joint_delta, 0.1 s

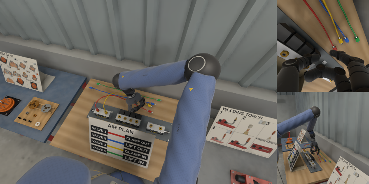R joints 117 3 -122 109 -70 18 -127, 645 30 108, 2 -28 -96, 72 -67 21, 0, tips 0 -20 169, 15 30 178, -15 -25 119. Torso joints 709. Base. Camera 195 -134 1063, 52 19 -84, 33 -94 -1

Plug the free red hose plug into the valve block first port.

R507410406416450583474501t500499501i500500500m500500500 B500500500
